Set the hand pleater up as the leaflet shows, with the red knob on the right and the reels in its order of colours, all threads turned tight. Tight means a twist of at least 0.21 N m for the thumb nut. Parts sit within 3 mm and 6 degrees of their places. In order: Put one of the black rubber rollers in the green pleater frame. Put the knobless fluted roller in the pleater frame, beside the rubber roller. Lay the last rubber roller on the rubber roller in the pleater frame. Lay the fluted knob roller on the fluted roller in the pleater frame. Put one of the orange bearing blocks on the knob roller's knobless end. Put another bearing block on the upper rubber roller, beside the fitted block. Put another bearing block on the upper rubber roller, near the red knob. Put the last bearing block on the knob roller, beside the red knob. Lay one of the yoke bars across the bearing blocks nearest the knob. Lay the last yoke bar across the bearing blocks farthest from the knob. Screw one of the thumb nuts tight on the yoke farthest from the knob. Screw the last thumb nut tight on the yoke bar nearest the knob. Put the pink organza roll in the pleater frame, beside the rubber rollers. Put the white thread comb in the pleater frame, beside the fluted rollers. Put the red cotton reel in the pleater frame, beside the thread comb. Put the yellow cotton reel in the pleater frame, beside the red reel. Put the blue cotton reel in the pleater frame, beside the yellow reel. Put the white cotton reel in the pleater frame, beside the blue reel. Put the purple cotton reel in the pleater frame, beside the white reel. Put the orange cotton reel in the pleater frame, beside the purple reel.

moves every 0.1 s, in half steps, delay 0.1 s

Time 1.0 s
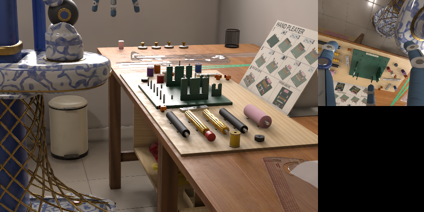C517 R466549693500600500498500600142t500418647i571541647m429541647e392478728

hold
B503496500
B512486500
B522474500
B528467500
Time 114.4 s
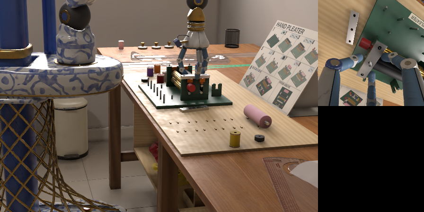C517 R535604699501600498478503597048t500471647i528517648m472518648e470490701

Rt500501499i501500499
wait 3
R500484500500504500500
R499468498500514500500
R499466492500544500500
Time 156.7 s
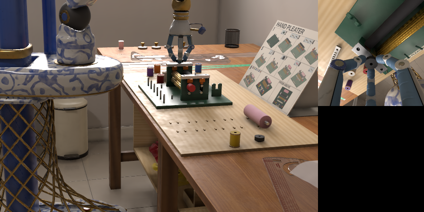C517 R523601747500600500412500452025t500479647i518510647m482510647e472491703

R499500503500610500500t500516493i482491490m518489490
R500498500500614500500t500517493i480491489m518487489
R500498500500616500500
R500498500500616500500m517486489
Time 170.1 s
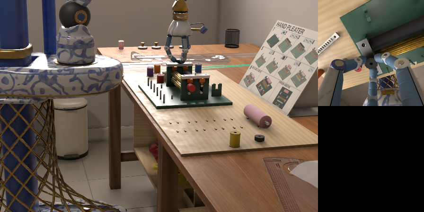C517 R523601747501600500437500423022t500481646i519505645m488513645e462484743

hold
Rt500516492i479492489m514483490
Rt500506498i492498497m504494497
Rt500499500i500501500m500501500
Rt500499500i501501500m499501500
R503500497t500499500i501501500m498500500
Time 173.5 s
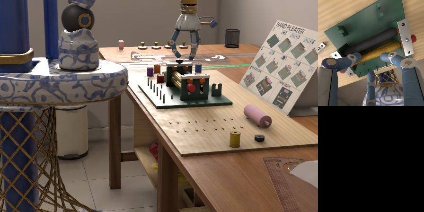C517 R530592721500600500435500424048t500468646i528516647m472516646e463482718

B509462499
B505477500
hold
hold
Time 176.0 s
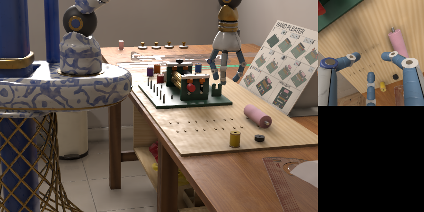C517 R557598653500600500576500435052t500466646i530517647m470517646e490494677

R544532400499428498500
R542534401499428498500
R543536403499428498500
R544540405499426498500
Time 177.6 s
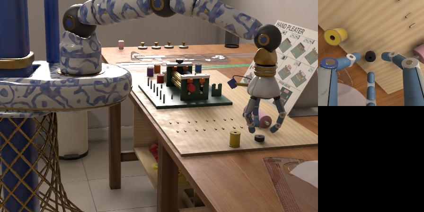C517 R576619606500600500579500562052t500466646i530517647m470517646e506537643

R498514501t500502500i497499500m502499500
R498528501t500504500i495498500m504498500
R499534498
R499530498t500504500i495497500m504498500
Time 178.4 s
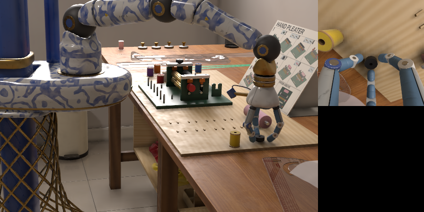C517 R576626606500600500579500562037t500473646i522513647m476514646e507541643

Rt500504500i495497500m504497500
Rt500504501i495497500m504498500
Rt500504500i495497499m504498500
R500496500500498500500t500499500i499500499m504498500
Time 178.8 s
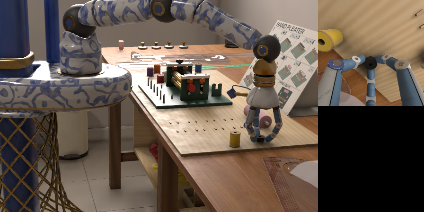C517 R576627606500600500579500562027t500478646i517510647m481511646e507541643

R499484503500492500500t500503499i495497498m504498499
R497468510500482500500t500510496i488493494m511494494
R484452533500456500500t500513495i484491492m514492492
R472442560500432500500
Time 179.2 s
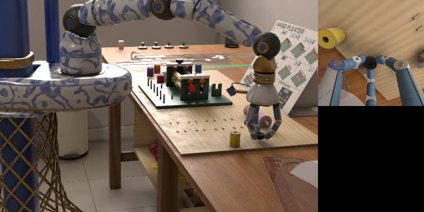C517 R576624606501600500575500567024t500479646i516509647m483510647e506538643

R463442583500422500500t500512494i484491491m514492492
R458446595500422500500t500514494i482490490m516491491
R456454600501424502500t500515493i480489488m518490490
R455456602501426502500t500515493i479488488m519489489
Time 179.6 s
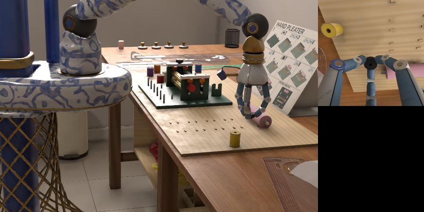C517 R569612621502600499532500595022t500480646i516509646m483510646e499516648

R455460604501426502500
R453464605501426502500
R453466605501428504500
R453468605503428503500
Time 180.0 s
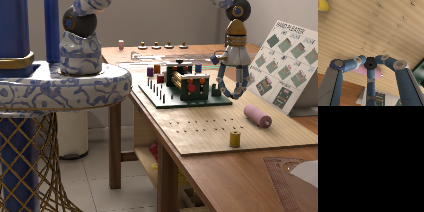C517 R559603645502600499474501596022t500480646i515508646m483510646e487498657

R453470605503428501500
R453472605501428502500
R452474607501426502500
R452478607501424502500
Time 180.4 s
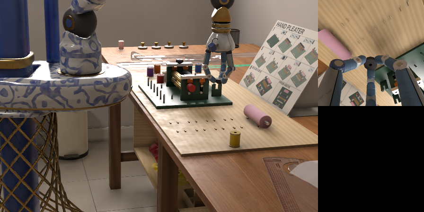C517 R550598664502600499434502575022t500480646i515508646m483510646e481491662

R454482607501422502500
R454488607501418502500
R456496600503416503500
R461504585503420501500
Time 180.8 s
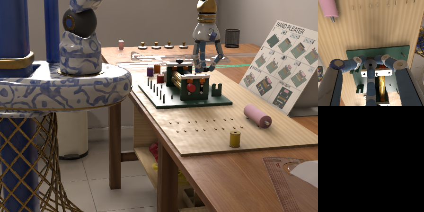C517 R541594686501600499404502528022t500480646i515508646m483510646e475486669

R475512557503436501500
R489516531501458502500
R497512510501480502500
Rt500513494i482491490m516491491
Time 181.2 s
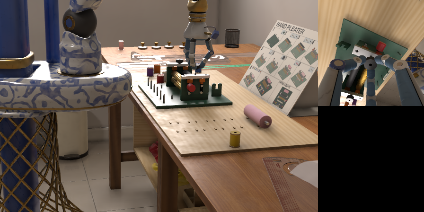C517 R535596699501600500401501483022t500480646i515508646m483510646e475486670

Rt500511495i485492492m513493493
R500500500502500499500
hold
hold
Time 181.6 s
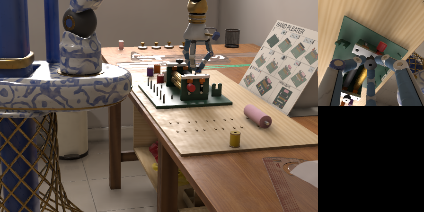C517 R535597699501600500402501480022t500480646i515509646m483510646e476486670

R500500500500496500500
R500502500498490501500
R499504498498488501500
R501506497500490500500
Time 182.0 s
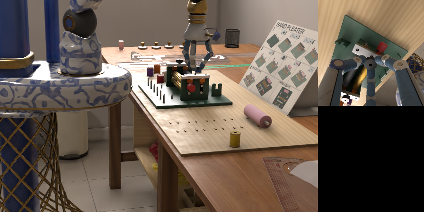C517 R535597699500600500403500475022t500480646i515509646m483510646e476486669

R499508498
R500510500500498500500
R501512502
R501512502m515492492
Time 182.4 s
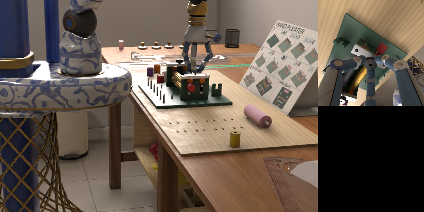C517 R535599699500600500404500472022t500480646i515509646m483510646e477487669

Rt500512495i483490490m517490491
Rt500514494i481488489m518489490
Ri480488488m519489489
Ri480488489
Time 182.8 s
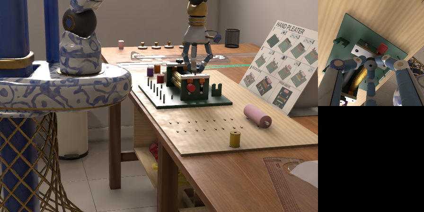C517 R535599699501600500404501472022t500480646i515509646m483510645e477487669

hold
R500504500
R500500500
R500498500
R499496498e498502488
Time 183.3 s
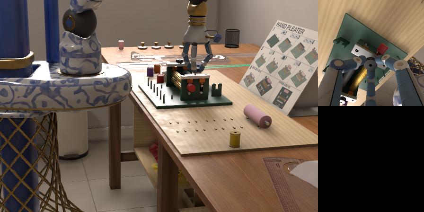C517 R535599699501600500404500472022t500480646i515509646m483510645e477487669

hold
R499498498t500510496i485493493m513493494
hold
hold
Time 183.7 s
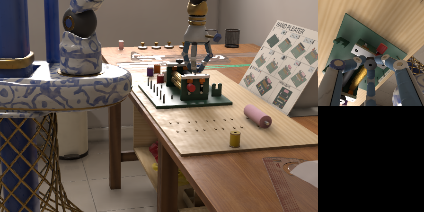C517 R535599699500600500404500472022t500480646i515509647m483510646e477487667

R499502498i485492492
R499506498
R500510500
R500512500t500511495i484491491m515492492
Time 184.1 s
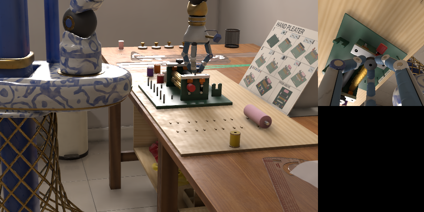C517 R535599699500600500404500472022t500480646i515509647m483510646e477487667

Ri485492492m514492493
R498502501
Rt500512495i483491491m515491492
Rt500514494i481490489m517490491
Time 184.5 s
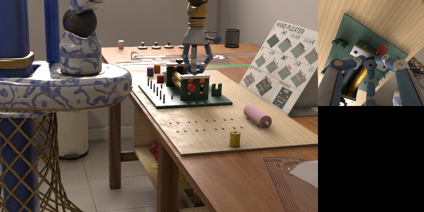C517 R535600699501600500404501472022t500480646i515508646m483509646e478488667

Rt500516493i479489488m519489490
R499502503
R501504502
Rt500515493
R501502502
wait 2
R501502502502546499500
R501502502502590499500
R499502503500612500500
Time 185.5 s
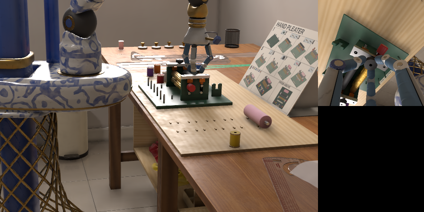C517 R535600699501600501400501492022t500480646i516508646m484510646e477487670

R501502502500614500500
R501502502500616500500
R501502502500616500500
R501502502500616500500i478492487m517487489
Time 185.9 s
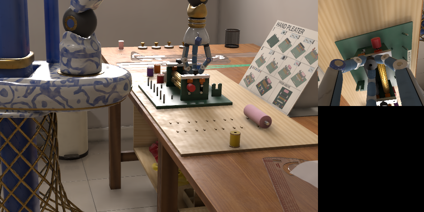C517 R535600699501600500426500567022t500480646i516507646m484511646e476485676

R503502501500614500500
R503502501500616500500
R503502501500616500500
R502502499500614500500
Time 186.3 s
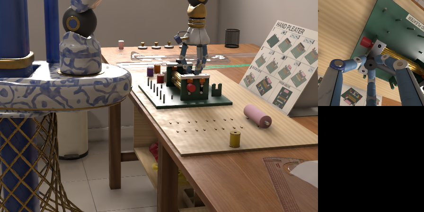C517 R535601699501600500487500599021t500480646i516507646m484511646e476484680

R502502499500614500500i477493488
R502502499500616500500
R502502499500616500500
R502502499502616499500
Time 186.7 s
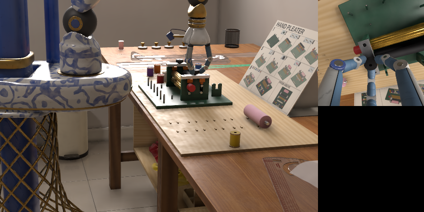C517 R535601699501600500563500577022t500480646i516508646m484510646e475484685

R500502500502614499500m517486489
R500502500500614500500
R500502500500616500500
R499502498500616500500
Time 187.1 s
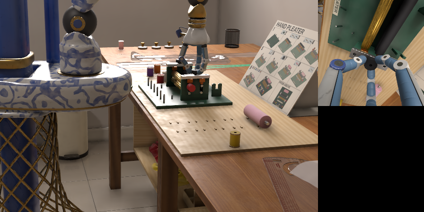C517 R535601699501600500600499497022t500480646i515509646m483510646e474483690

R499502498500616500500
R499502498501614502500
R500500500500614500500
R498502501500616500500
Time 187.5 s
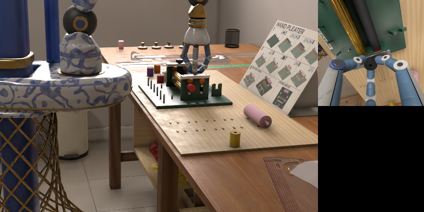C517 R535601699500600500566500425022t500480646i515509646m483509646e474484694

R498502501500616500500i479490488m519488489
R498500501500614500500
R498500501500614500500
R498502501500614500500
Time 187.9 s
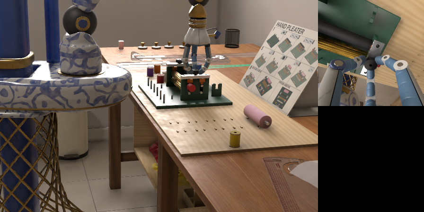C517 R535601699501600500500500400022t500480646i515509646m483509646e474484697

R498502501500614500500
R499500503500614500500
R499500503500614500500
R499500503500614500500
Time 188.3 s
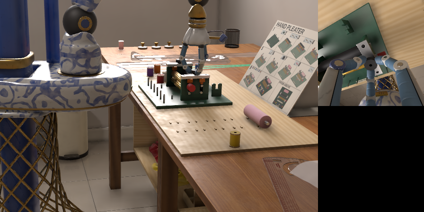C517 R535601699501600500427501431022t500481646i515509646m483510646e473484701

R499502503500608500500
R499500503500570500500
Rm519489489
hold
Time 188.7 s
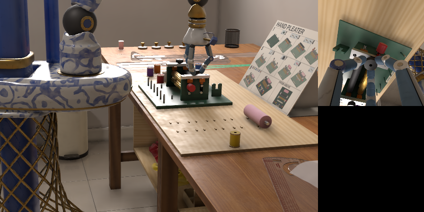C517 R535601699501600500400501494022t500480646i515509646m483510646e473485706

hold
Rt500507497i489494495m510494495
R501500504501498502500t500499500i499500500m500499500
R501500502501496502500i501500500m499500500
R501502502500488500500t500499500i501501500m498501500
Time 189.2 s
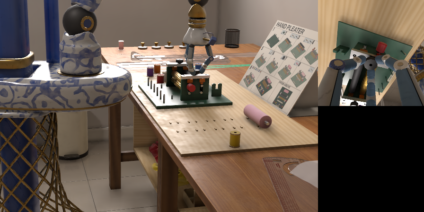C517 R535601699500600500400500495025t500479646i517510647m482510646e473485706

R501502502501452497500t500498500m498501500
R501500502502410499500i501501499m498501500
R500498500500390500500m499500500
R500500500500386500500t500500499
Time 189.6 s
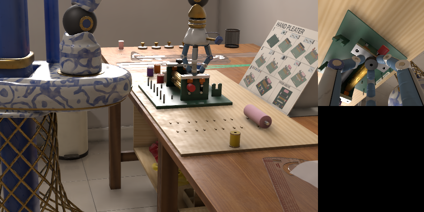C517 R535601699500600500411501453029t500477646i518512647m480511646e473485704

R500500500500386500500t500501500
R500500500500384500500
R500498500500384500500
R500498500502386499500
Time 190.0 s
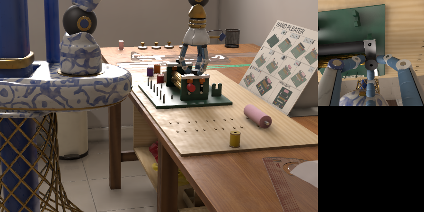C517 R535601699500600500474500403029t500478646i519512646m480511646e474484699

R500500500502386499500i499499500
R499500498500386500500t500499500i502501500m500501500
R500500500500386500500
R500500500500384500500
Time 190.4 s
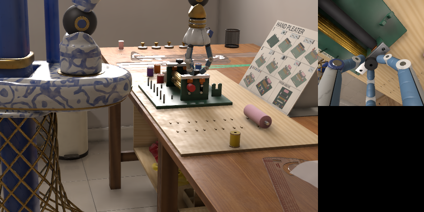C517 R535601699500600500561500421030t500477646i520512646m480512646e474484694

R500500500500384500500t500499500m499500500
R500500500500386500500m499500500
R500500500500386500500
R500500500500386500500t500499500
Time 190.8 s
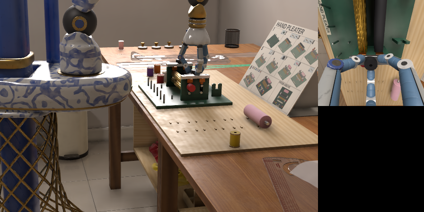C517 R535601699501600500598499481032t500476646i521512646m479512646e475484691

R500500500500386500500
R500500500500386500500
R500500500500384500500
R500500500500384500500
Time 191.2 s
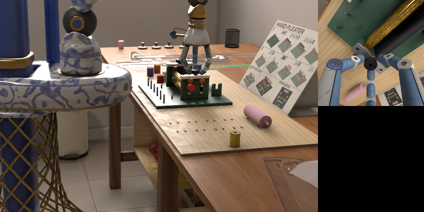C517 R535601699501600500580499559032t500476646i521512646m479512646e475484687

R499500498500384500500
R499498498500386500500
R500498500500386500500
R501500502500386500500
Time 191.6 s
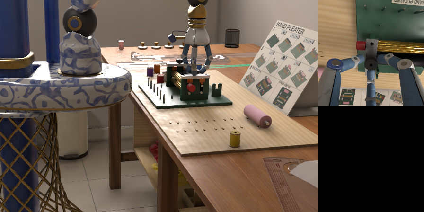C517 R535601699501600500500500600032t500475646i521512646m479512646e476484681

R500500500500386500500
R500500500500386500500
R500500500500386500500
R500500500499386498500
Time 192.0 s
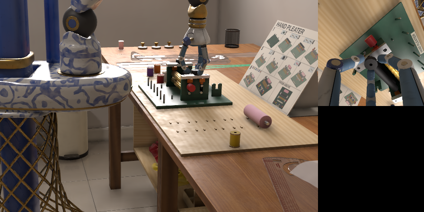C517 R535601699500600500427500568032t500475646i521512646m479512646e477485676

R500500500499384498500
R498500501500384500500
R500500500500386500500
R499500498500394500500e510516454
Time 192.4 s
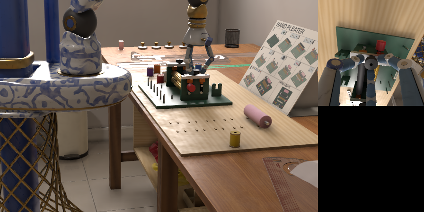C517 R535601699501600500400501492032t500475646i521512646m479512646e478487670

R499500498500430500500
hold
R501500502500496500500
hold
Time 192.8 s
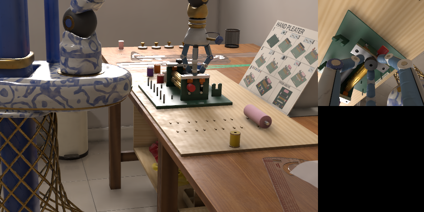C517 R535601699501600500408501462032t500475646i521512646m479512646e479489666

Rt500502500i499499500m502499500
R500498500500502500500t500504500i497498500m504498500e501502491
R500498500500504500500e502504487
Rt500504500i497498500m504498500e502506487
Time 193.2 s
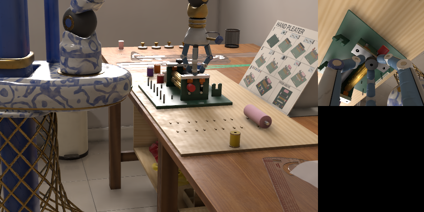C517 R535601699501600500407501463027t500479646i519511646m482510646e479489664

R500500500500510500500t500504500i496497500m500501500
R500500500500548500500t500504500i501500500
R500500500500588500500t500502499i496498498m505497498
R500500500500610500500t500507496i488495494m512492494
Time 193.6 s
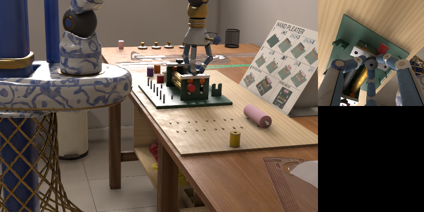C517 R535601699501600500400501494025t500481647i519510647m482511646e479488667

R497500499500616500500t500513493i481490489m518489490
R497500499500616500500t500515492i479490488m519489489
R499498498500616500500i480490489m518491490
R498498501500616500500
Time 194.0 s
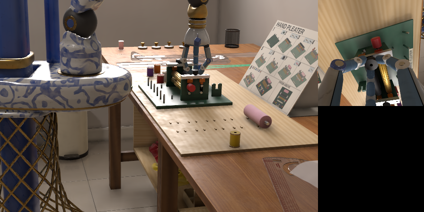C517 R535601699501600500421500562021t500482646i517509645m484508645e477486672

R498498501500614500500t500514493
R498498501500614500500
R498498501500616500500
R498498501500616500500
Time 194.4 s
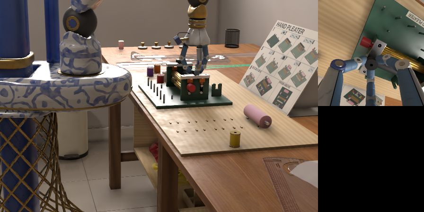C517 R535601699501600500492500600021t500482645i517509645m484508645e476485678

R498498501501614502500
R499498503501614502500
R499498503500616500500
R499496503500616500500
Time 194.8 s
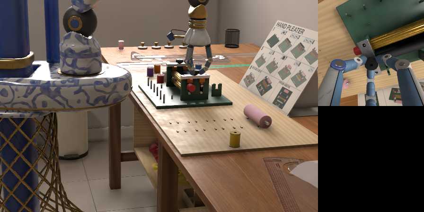C517 R535601699500600500568500573021t500482645i517509645m484508645e476484683

R499496503500614500500i481490490m519492490
R501498502500614500500
R501498502500614500500
R501496504500614500500
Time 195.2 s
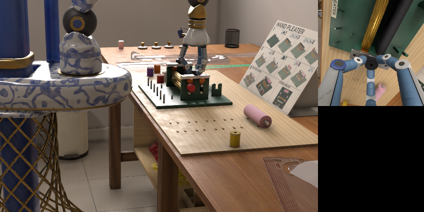C517 R535601699500600500599500489021t500482645i517509646m484509645e475484688

R501496504500616500500
R501498502500616500500
R503498501499614498500
R503496501499614498500
